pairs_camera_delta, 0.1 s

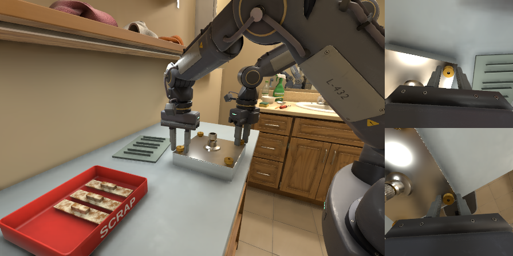R 177 47 646, -3 95 32, 79 -17 59, 34. L -40 63 576, -3 95 32, -95 -13 29, 34. Base. Camera 301, 3 -95 -31

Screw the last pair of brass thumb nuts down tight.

R: position x=+0 y=+1 z=+0 rotation rx=+0.9 ry=-28.0 rz=-9.3 | L: position x=+0 y=+0 z=+0 rotation rx=+0.9 ry=-28.4 rz=-9.5
